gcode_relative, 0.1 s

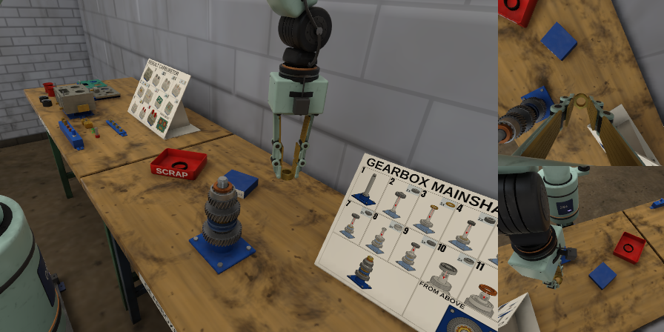R 706 -195 186, 1 -1 -100, 83 -56 1, 33. Camera 169 -640 578, 58 65 -50, 76 -64 5

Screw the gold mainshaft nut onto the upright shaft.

G91 G1 X-12.6 Y1.4 Z18.1 A-0.1 B0.1 C3.2 S0.0
